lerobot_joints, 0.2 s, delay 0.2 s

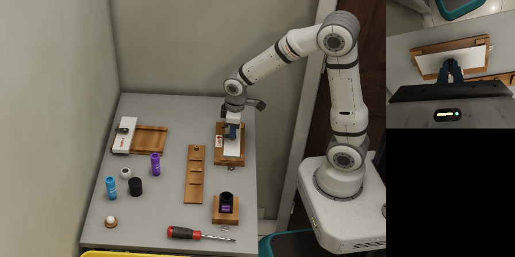R joints 33 10 129 0 41 165, 377 -210 62, 0 0 -100, 31 95 0, 9. Torso joints 382. Camera 695 1016 1262, -11 -72 -68, -99 14 0
{"j1.pos": 33.4, "j2.pos": 10.1, "j3.pos": 128.7, "j4.pos": -0.2, "j5.pos": 40.9, "j6.pos": 164.7, "grip.pos": 8, "t1.pos": 381.7}

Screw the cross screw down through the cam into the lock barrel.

{"j1.pos": 33.4, "j2.pos": 10.1, "j3.pos": 128.7, "j4.pos": -0.2, "j5.pos": 40.9, "j6.pos": 164.7, "grip.pos": 22, "t1.pos": 381.7}
